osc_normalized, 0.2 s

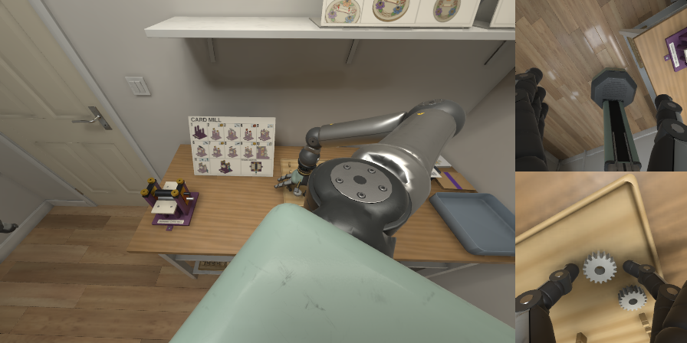R 229 -566 24, 2 0 -100, 97 23 2, 52, tips 0 -36 145, 23 102 129, 0 34 147, -23 102 129. L 594 191 373, 0 0 -100, 0 -100 0, 126, tips 0 76 145, 23 -74 147, 0 -74 147, -23 -74 147. Base. Head -54 48. Camera 100 -65 703, 39 -54 -75, -81 -59 0

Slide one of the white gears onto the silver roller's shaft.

[0.000, 0.000, 0.000, 0.000, 0.000, 0.000, 0.29, 0.000, 0.026, 0.000, 0.000, 0.000, 0.000, 0.000, -0.033, 0.000, 0.000, 0.000, 0.000, 0.000, 0.000, 0.000, 0.000, 0.000, 0.000, -1.00, 0.000, 0.000, 0.000, 0.000, 0.000, 0.000, 0.000, 0.000, 0.000, 0.000, 0.000, 0.000, 0.000, 0.000, 0.000, 0.000, 0.000]
